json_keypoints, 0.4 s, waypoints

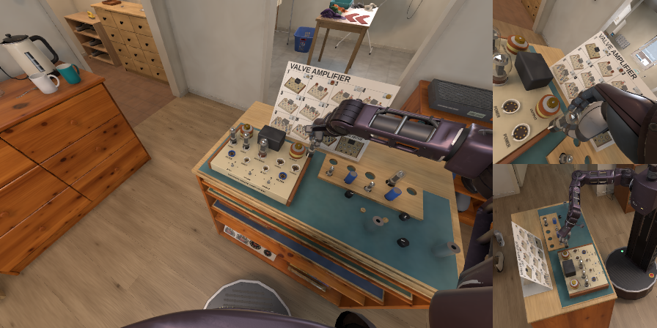R 583 -188 171, 0 -1 -100, 100 1 0, 22, tips 13 22 104, 21 56 105, 5 56 105, -8 35 47, -18 35 42. Base. Head 5 52. Camera 126 3 611, 61 5 -79, 8 -100 0
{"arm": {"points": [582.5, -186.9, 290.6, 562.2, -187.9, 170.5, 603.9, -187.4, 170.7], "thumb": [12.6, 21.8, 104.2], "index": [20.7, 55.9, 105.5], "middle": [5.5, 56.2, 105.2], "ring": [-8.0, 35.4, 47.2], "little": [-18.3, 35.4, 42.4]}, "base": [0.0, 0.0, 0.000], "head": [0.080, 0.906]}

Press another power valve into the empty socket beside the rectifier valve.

{"arm": {"points": [575.6, -99.0, 288.7, 562.6, -102.5, 168.7, 588.5, -95.8, 168.7], "thumb": [14.4, 36.9, 99.8], "index": [18.9, 48.3, 103.3], "middle": [5.2, 49.3, 102.9], "ring": [-8.1, 35.1, 47.6], "little": [-18.1, 35.4, 42.3]}, "base": [-0.1, -0.1, 0.000]}
